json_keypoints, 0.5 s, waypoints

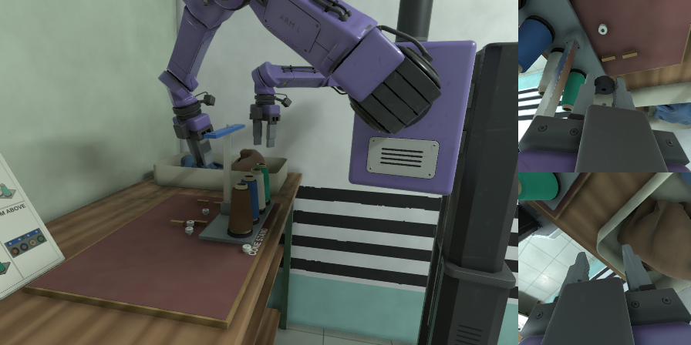R 454 -239 186, 0 0 -100, 91 -41 0, 50. L 523 24 169, -11 -32 -94, 94 -34 0, 28. Base. Camera 62 762 341, 37 -90 -23, -92 -38 3
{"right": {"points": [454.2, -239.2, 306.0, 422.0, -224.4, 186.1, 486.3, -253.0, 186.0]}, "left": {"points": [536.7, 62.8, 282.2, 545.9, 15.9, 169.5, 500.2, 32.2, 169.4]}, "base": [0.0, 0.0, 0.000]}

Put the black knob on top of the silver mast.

{"right": {"points": [453.9, -240.6, 306.7, 421.9, -224.8, 186.8, 486.4, -252.9, 186.6]}, "left": {"points": [501.4, 85.3, 397.1, 496.1, 43.4, 284.4, 477.1, 50.2, 284.5]}, "base": [0.0, 0.0, 0.001]}
